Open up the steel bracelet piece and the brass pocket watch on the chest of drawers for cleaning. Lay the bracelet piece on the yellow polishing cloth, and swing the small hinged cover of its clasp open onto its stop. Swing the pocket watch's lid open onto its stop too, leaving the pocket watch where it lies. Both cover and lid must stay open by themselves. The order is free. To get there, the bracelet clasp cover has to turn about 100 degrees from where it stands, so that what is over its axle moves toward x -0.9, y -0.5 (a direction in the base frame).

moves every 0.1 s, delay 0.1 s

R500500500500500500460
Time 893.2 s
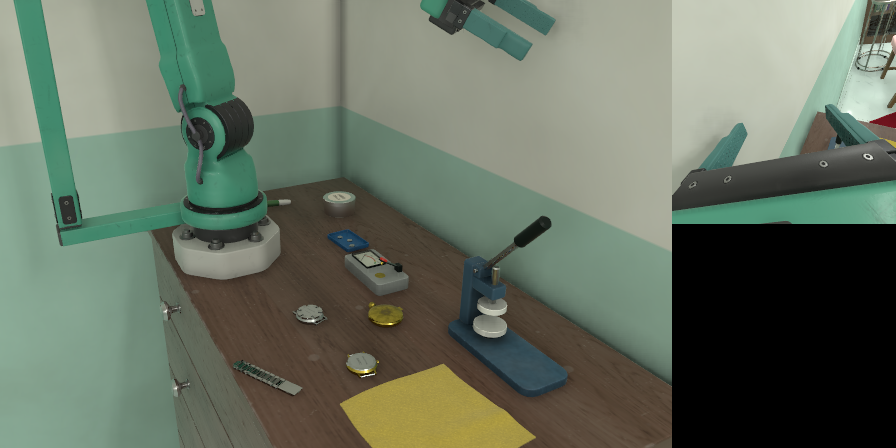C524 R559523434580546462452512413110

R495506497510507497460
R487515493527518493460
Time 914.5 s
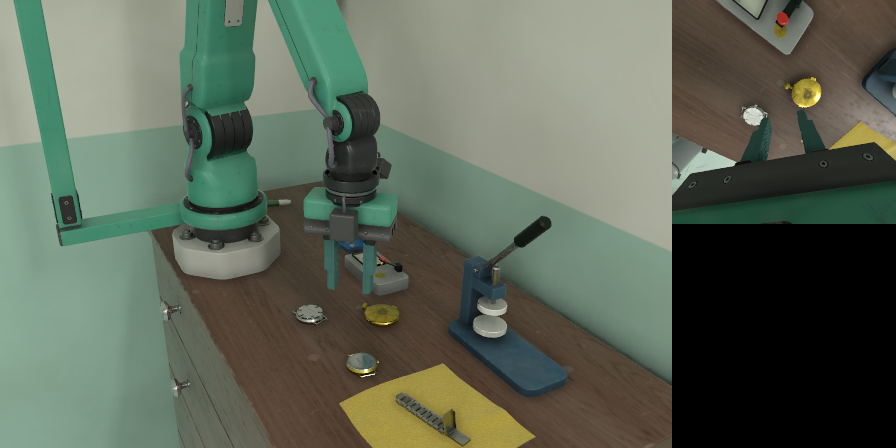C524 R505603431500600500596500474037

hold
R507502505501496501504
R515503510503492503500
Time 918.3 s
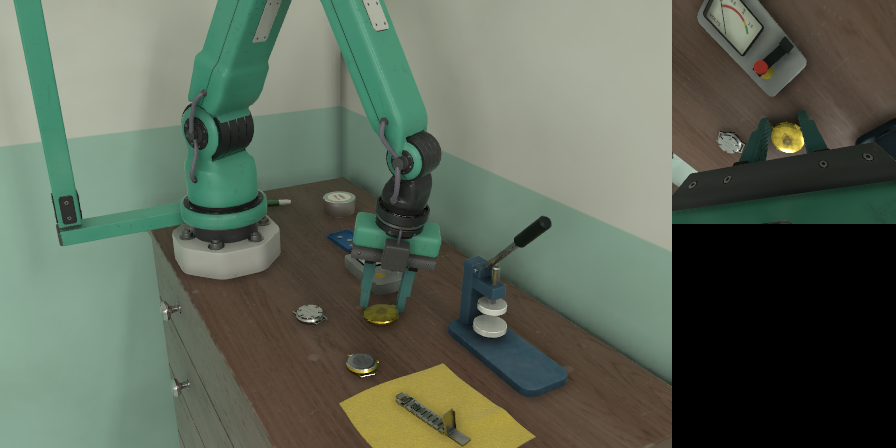C524 R516614439486598510599515494039

R499506499493499491500
R499506499491499487500
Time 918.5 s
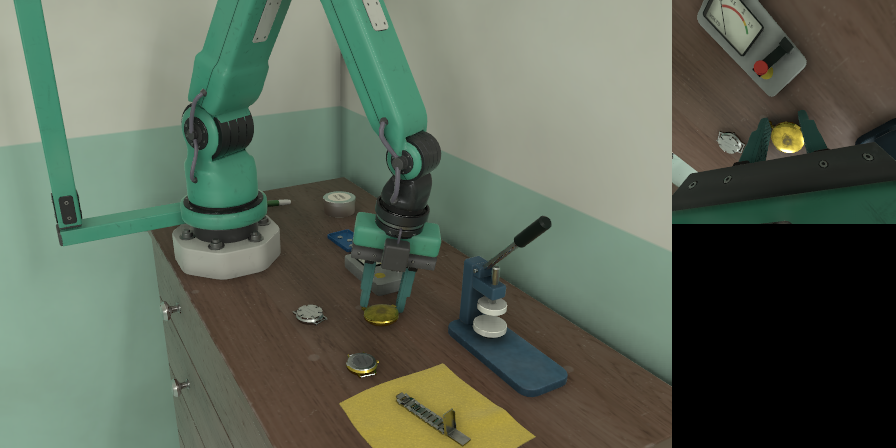C524 R516614439487599510599514494039

R499505499490499486497
R499505500490499486500
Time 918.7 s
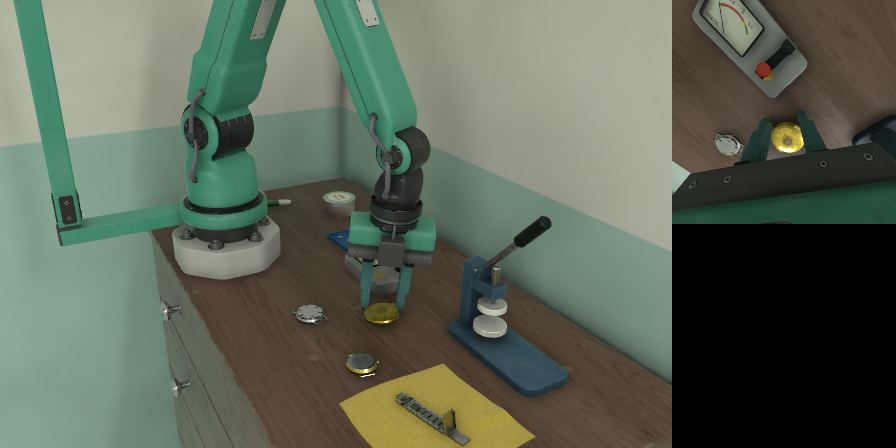C524 R516614439493600505600507494038

R500506500491499487500
hold
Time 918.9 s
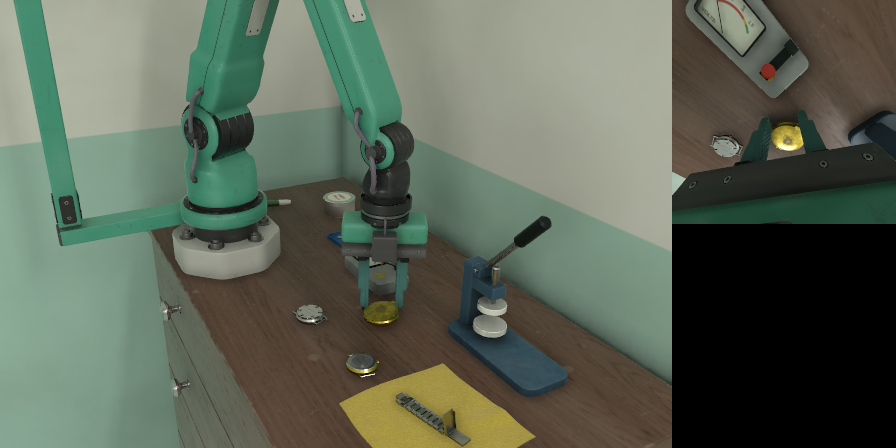C524 R516614439501600499600499494036

R501507500497500495500
hold
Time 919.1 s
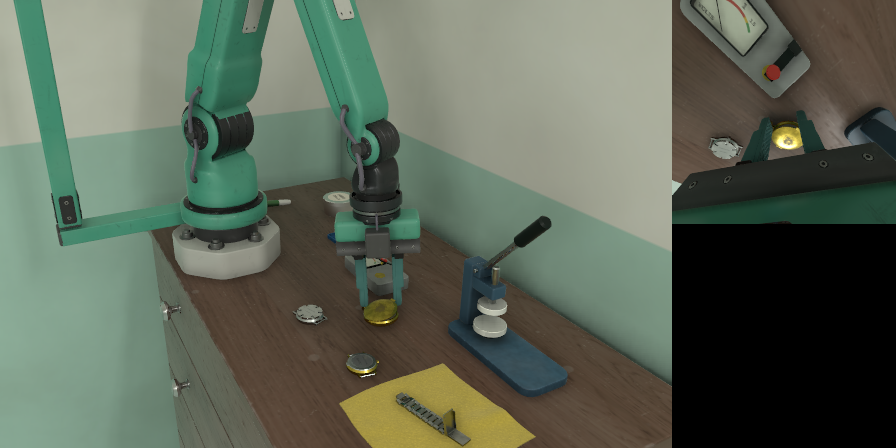C524 R516613439507600495600493495035

hold
hold
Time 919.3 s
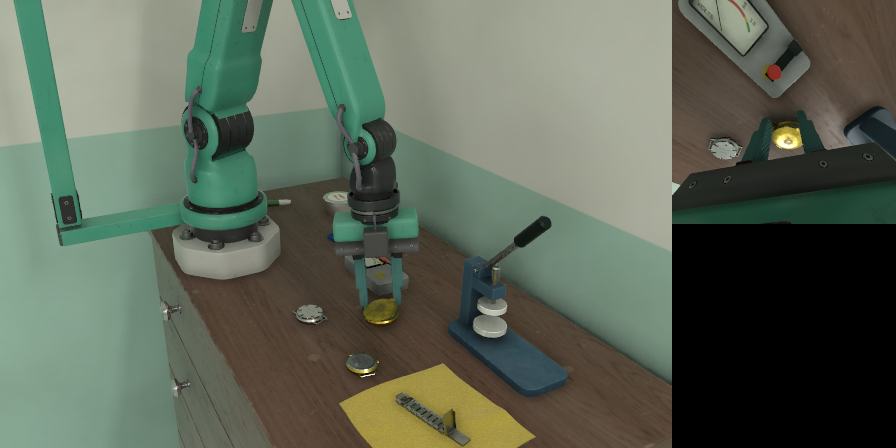C524 R516613439508600494599492495035

hold
hold
R500502499500500501500
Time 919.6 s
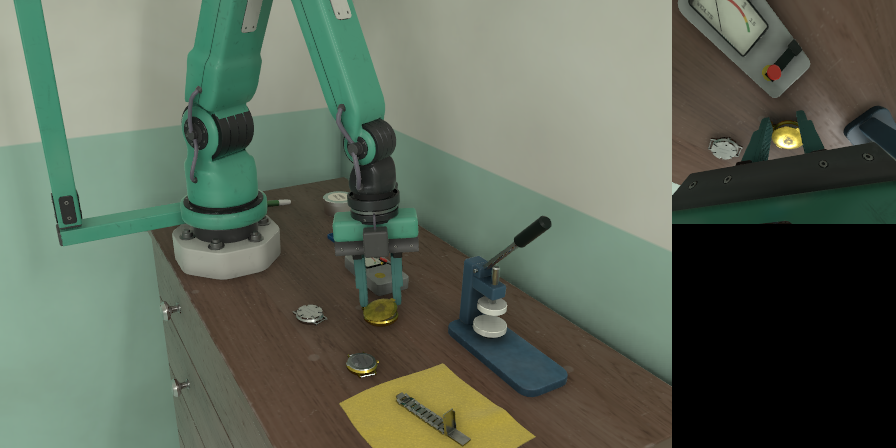C524 R516613439508599494599492494035

R499497497502500503500
R498493496503500504500
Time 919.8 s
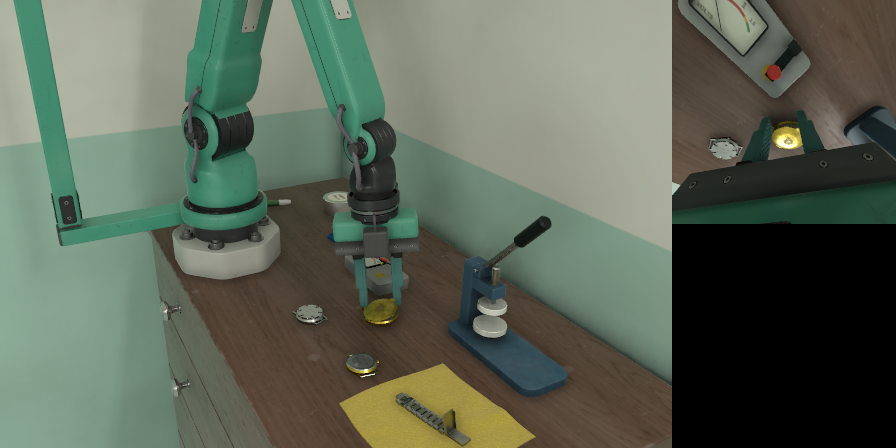C524 R516613439508600494600492494035

R498491497504500505500
R496488497504500505500
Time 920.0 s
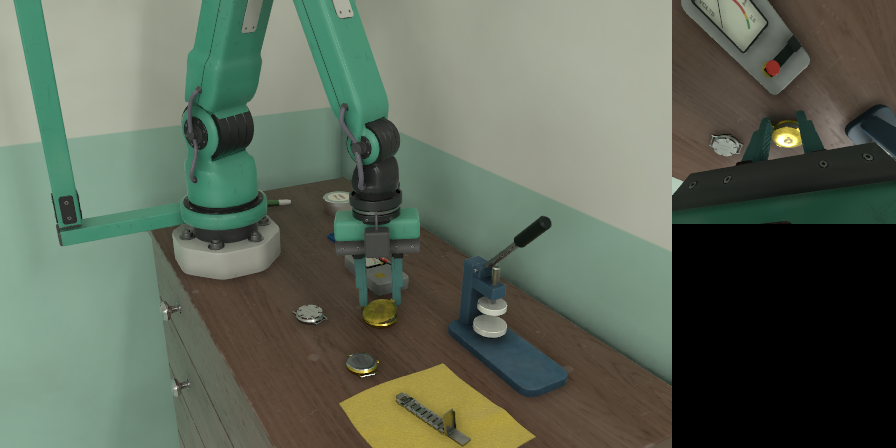C524 R516612438505600496600495494035

R495487496504500505500
R494485494503500504500
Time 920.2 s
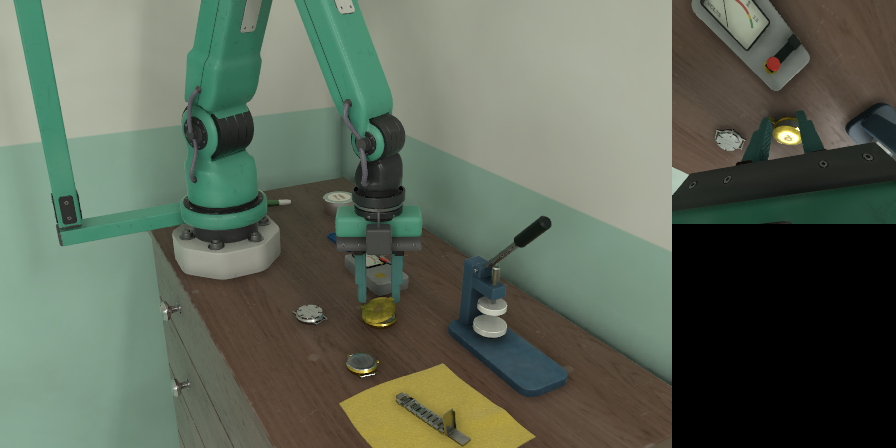C524 R515611438502600499600498494035

R493484493
R489484491
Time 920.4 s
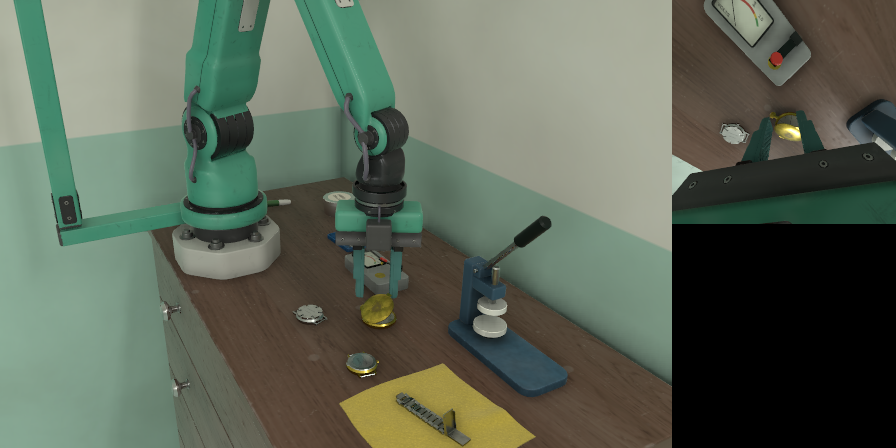C524 R514608437499600501600501494035

R487484488500501500500
R484488486499501499500
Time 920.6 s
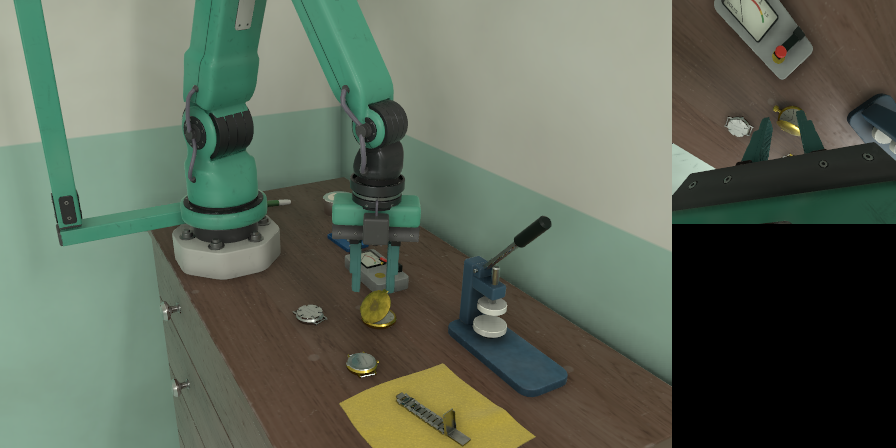C524 R512605435498600501600502494035

R483492485
R483497486
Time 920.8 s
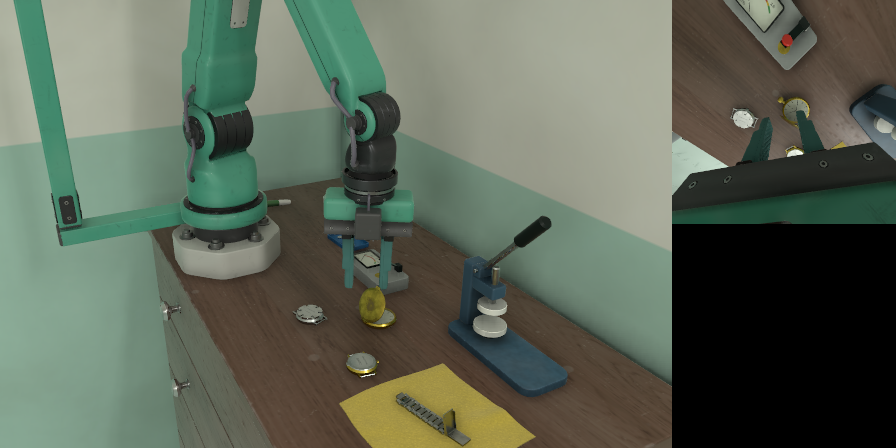C524 R510603433499600501600501493035

R486500487499500499500
R489503490
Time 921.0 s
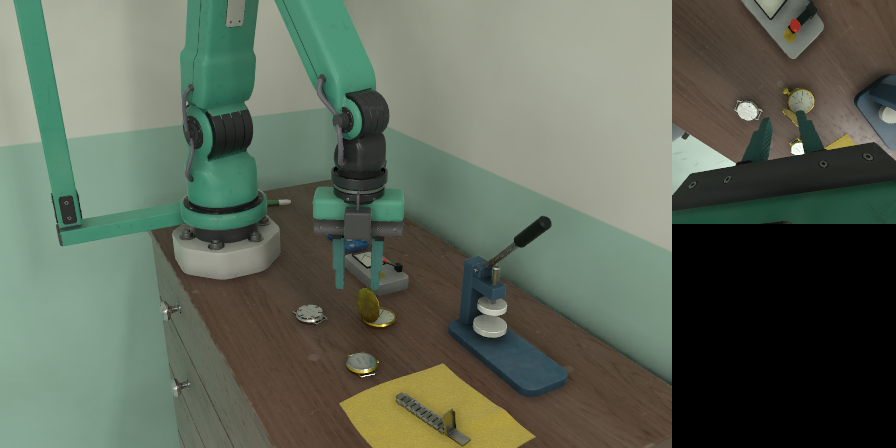C524 R507602430499600501600501493035

R492503493
R497503497
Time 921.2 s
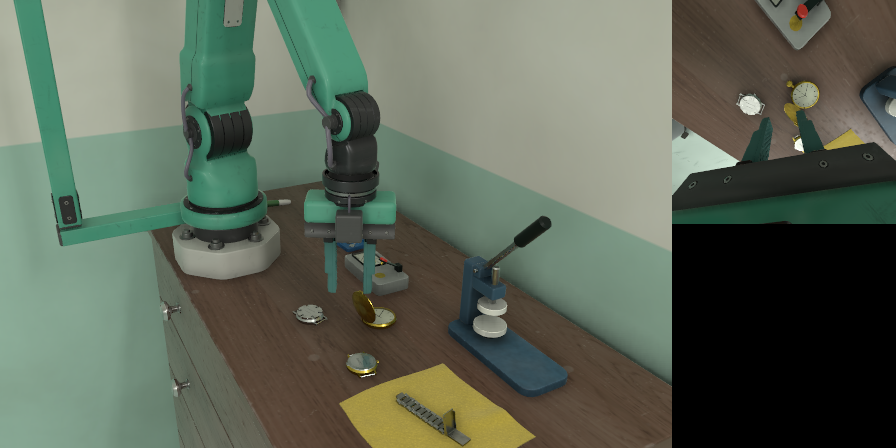C524 R505602428500600500600500493035

R501501501
R504500503
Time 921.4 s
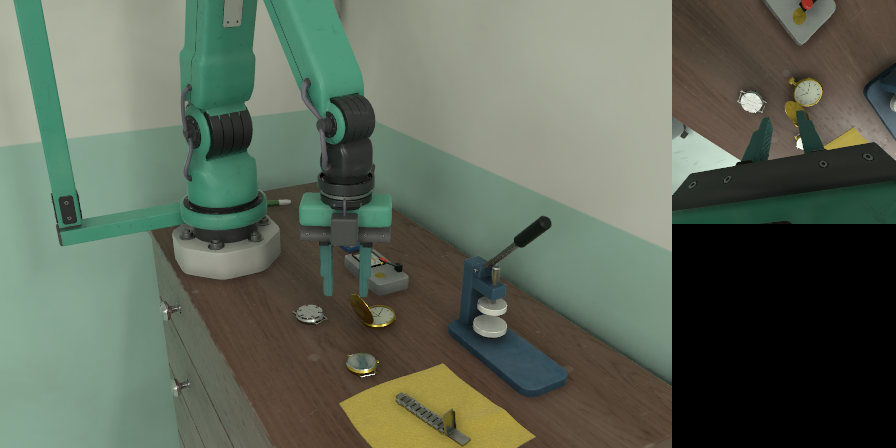C524 R504603427500600500600500493035

R504500504
hold
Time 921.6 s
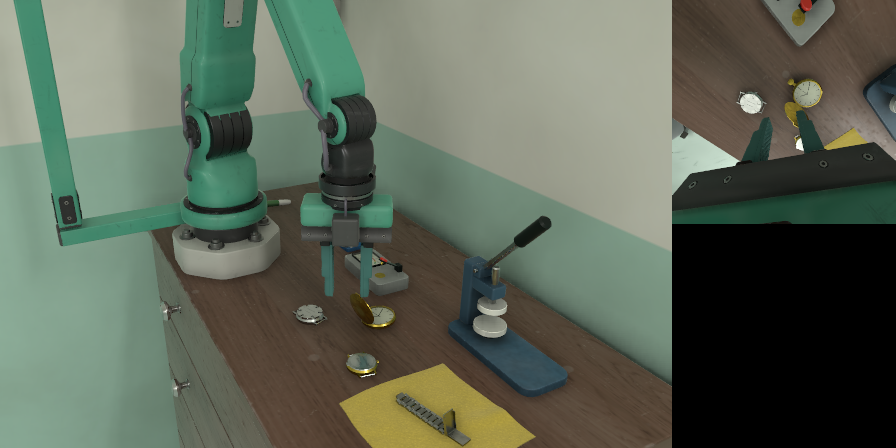C524 R504603428500600500600500493035

hold
hold
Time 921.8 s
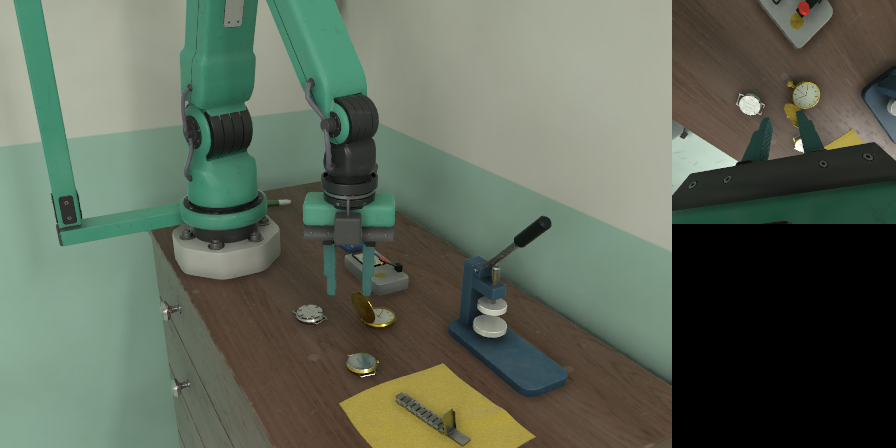C524 R505603428500600500600500493035

R503492502498500498535
R505483503496500496500
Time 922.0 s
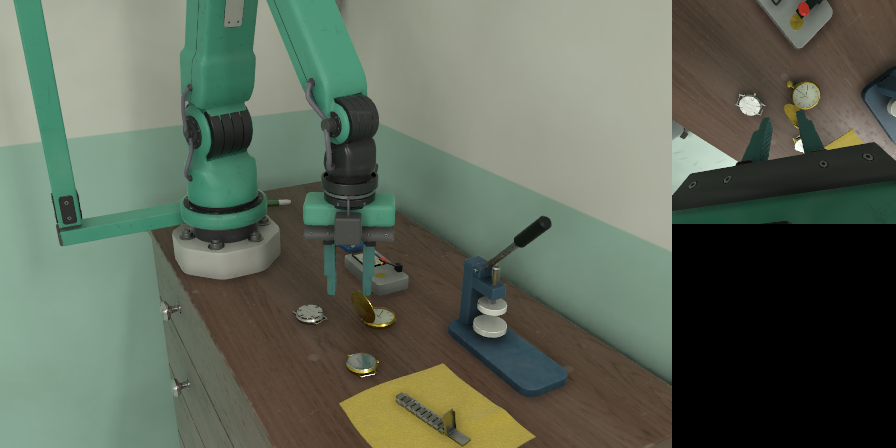C524 R505603429500600500600500493035

R507473502491500491500
R507468499486500486500
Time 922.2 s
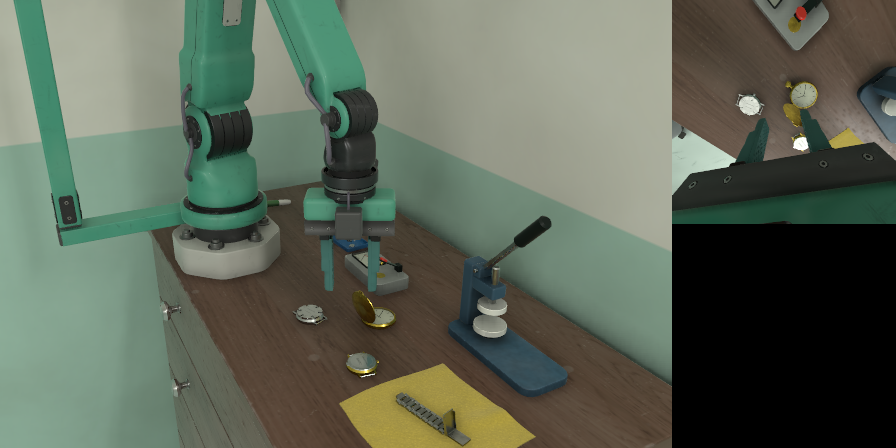C524 R506600429502600498600498493056

R508466495483500483500
R509467492482500482500
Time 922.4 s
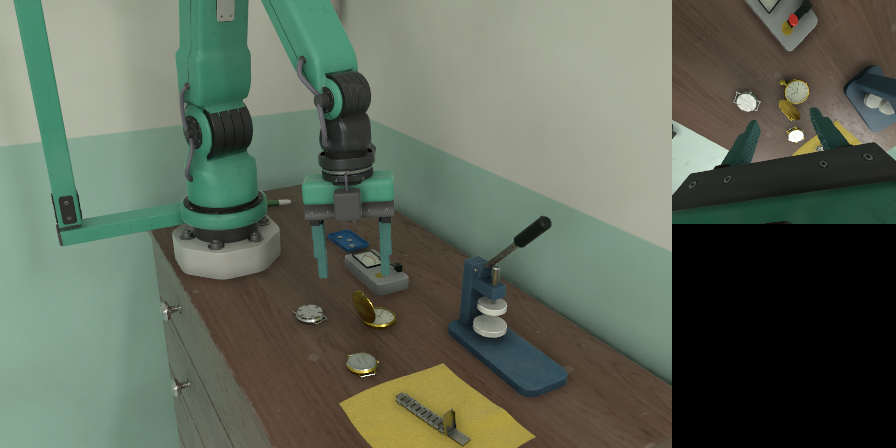C524 R507595429509599490599490494070

R509469491485500485500
R508472491488500489500
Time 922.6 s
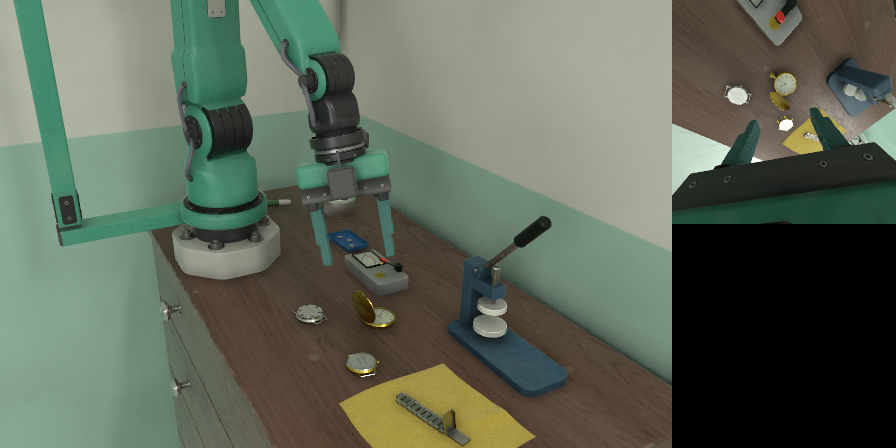C524 R508589428520596479598479495070

R506481493493500493500
hold
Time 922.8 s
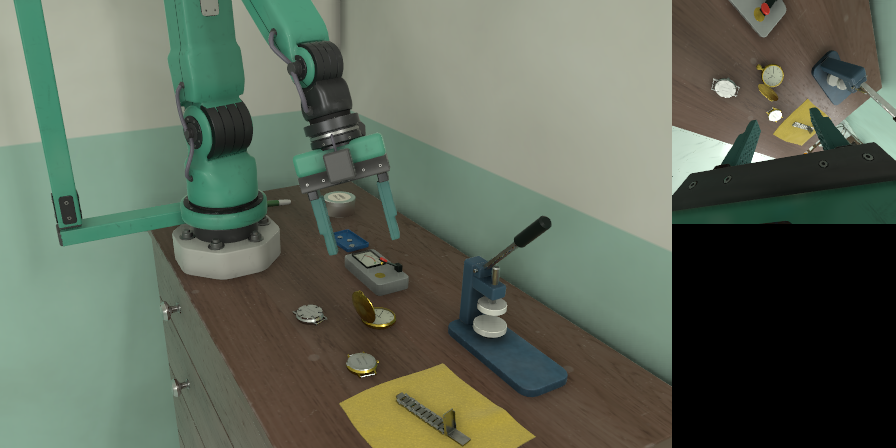C524 R510584426527592472596471497070

hold
hold
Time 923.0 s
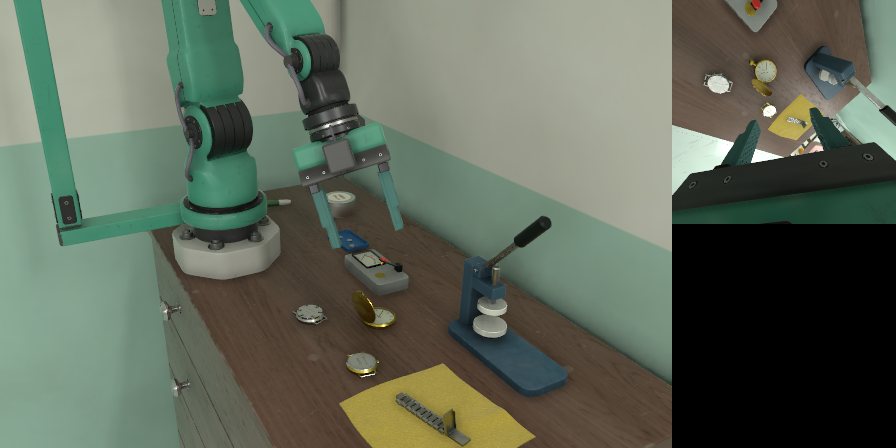C524 R511582425530590469595468498070

R500500500
hold
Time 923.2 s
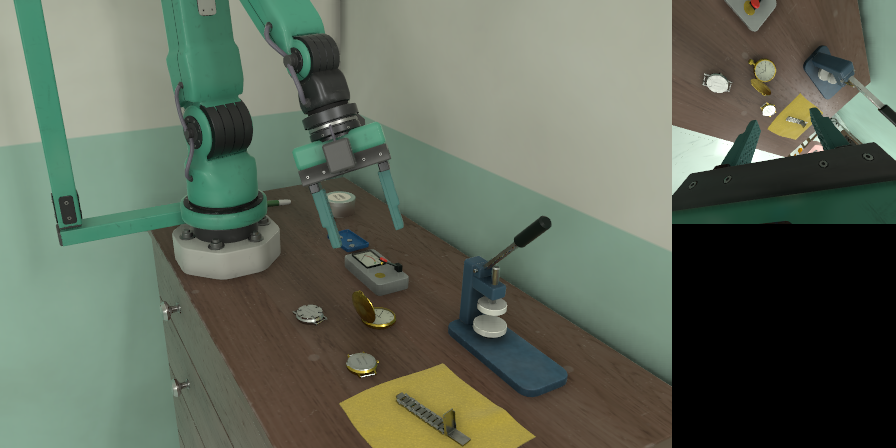C524 R511582425530590469595468498070

hold
hold
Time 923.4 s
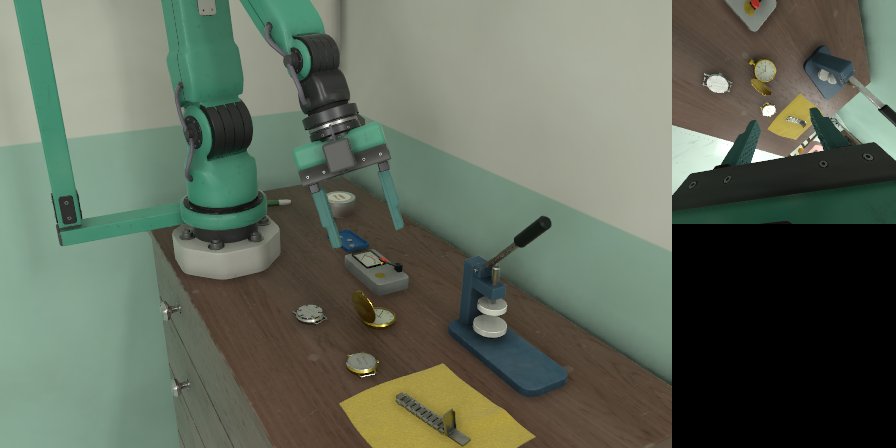C524 R511582425530590469595468498070

hold
hold
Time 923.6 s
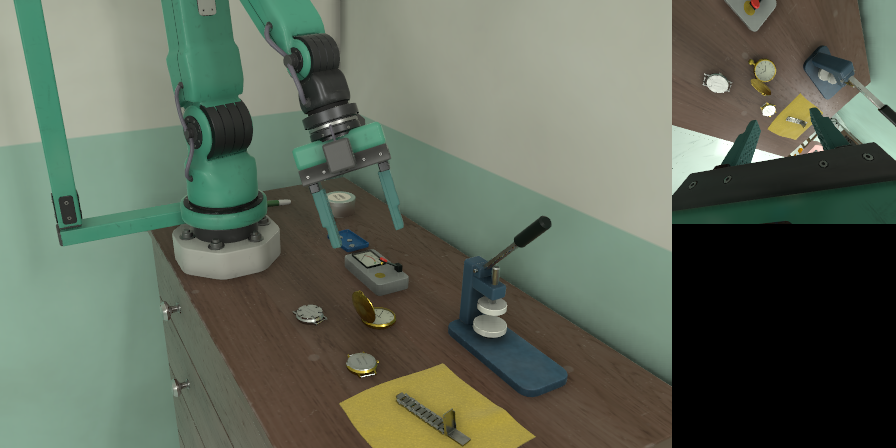C524 R511582425530590469595468498070

hold
hold
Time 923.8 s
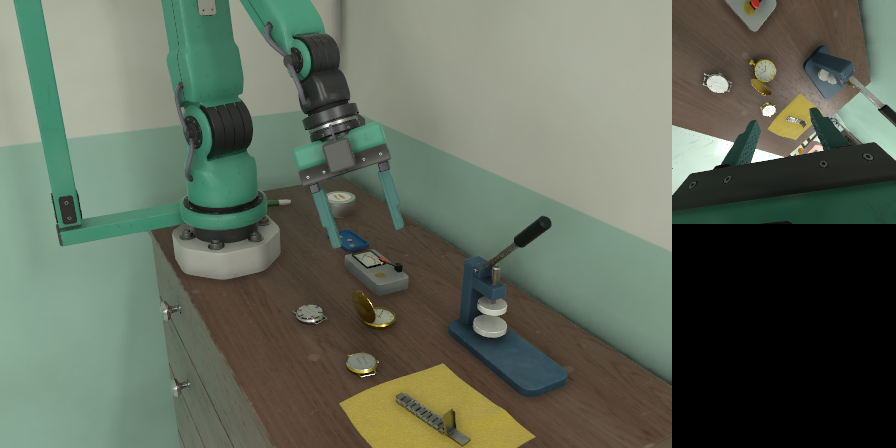C524 R511582425530590469595468498070

done
